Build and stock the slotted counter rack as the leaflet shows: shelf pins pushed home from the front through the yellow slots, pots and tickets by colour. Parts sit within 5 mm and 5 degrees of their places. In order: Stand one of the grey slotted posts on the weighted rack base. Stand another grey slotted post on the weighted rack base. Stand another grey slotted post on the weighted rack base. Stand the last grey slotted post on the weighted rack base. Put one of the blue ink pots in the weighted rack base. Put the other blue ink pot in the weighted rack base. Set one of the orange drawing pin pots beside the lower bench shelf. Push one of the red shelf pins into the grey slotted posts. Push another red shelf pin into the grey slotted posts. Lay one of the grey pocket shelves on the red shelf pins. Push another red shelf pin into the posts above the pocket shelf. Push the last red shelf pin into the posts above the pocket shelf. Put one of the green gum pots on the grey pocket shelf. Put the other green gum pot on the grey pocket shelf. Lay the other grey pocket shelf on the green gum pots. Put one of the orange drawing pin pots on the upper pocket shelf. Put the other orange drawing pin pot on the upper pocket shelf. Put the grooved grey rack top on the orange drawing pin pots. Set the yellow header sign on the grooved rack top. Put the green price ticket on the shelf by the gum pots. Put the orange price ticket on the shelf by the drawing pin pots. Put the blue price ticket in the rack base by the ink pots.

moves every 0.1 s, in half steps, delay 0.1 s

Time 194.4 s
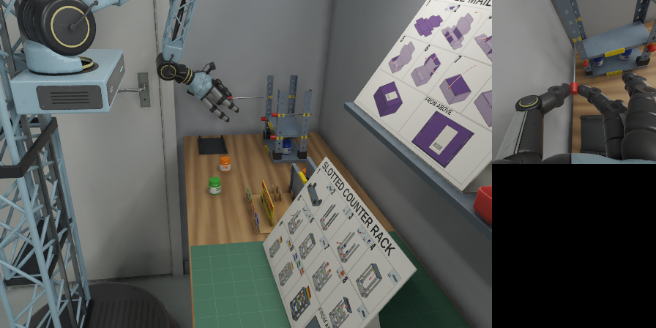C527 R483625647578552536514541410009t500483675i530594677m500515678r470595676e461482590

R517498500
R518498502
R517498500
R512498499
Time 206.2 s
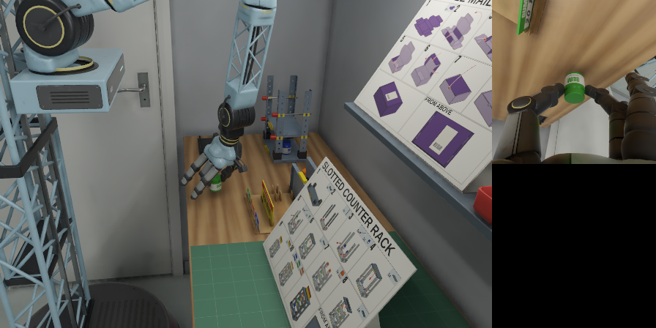C527 R480660547476593529423500436034t500471676i530599675m500528678r470602673e500480509

R525450558500488500500
R528450563500486500500r500495502
R531450571500484500500
R531454574500480500500
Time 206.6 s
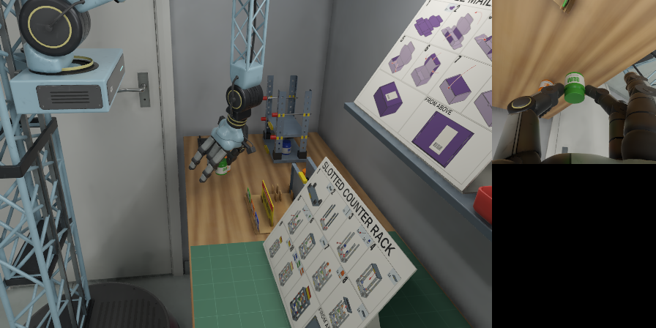C527 R484651557475593527428501431034t500471676i530598675m500528678r470597675e493472526

R536454577499478498500
R541446588499476498500
R545440598498476501500
R550434609498478501500
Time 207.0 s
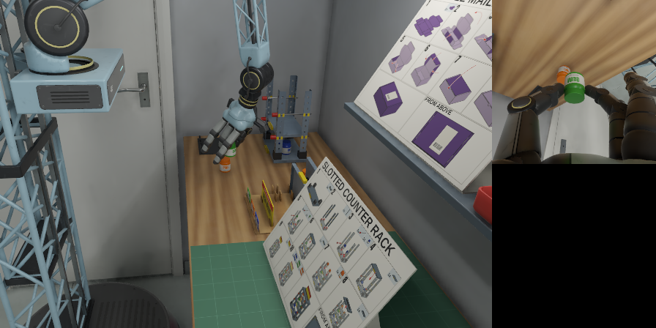C527 R492639575471593522441501420034t500471676i530598676m500528678r470596676e479464551

R553432614500486500500
R555430610502500499500
R554434601502514499500
R558434596500532500500
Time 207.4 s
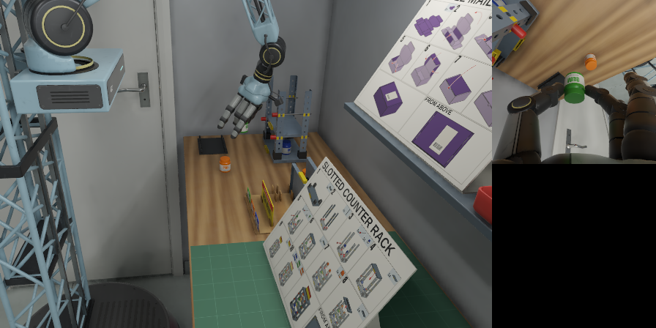C527 R503625598469593520445500416034t500471676i530598676m500528678r470596676e469461562

R563432600500544500500
R571426602502548499500
R575424604503546498500
R579424599502540499500
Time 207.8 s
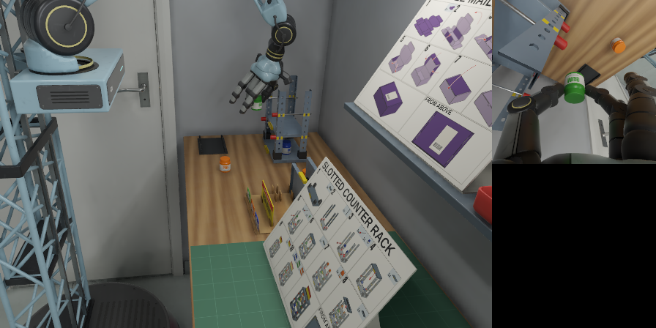C527 R517611618476593528423499436034t500471676i530598676m500528678r470596676e463459568

R579428596502534499500
R574444588502530499500
R567464578502530499500
R549502558502526499500
